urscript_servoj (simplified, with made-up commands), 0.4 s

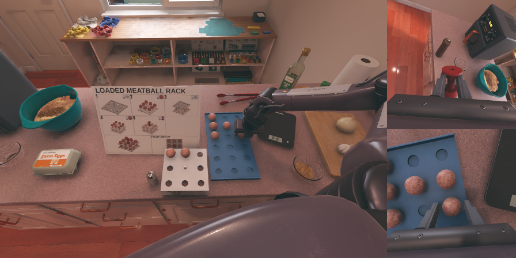R joints 88 71 -124 97 -43 -19 -39, 462 -431 32, 26 -14 -96, -47 -88 1, 52. L joints 119 97 -103 121 -77 -34 -8, 482 504 346, 61 42 -67, 77 -51 38, 21. Torso joints 902. Base. Head -23 53. Camera 124 -30 691, 55 -24 -80, -40 -92 0
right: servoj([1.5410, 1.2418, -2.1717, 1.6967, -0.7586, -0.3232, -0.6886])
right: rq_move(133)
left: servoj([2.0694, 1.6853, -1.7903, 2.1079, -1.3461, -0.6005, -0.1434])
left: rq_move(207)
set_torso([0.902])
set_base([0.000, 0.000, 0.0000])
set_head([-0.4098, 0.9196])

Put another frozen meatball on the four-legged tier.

right: servoj([1.5208, 1.2292, -2.1749, 1.6811, -0.7340, -0.3227, -0.6912])
left: servoj([2.0697, 1.6861, -1.7901, 2.1088, -1.3465, -0.6007, -0.1432])
left: rq_move(233)
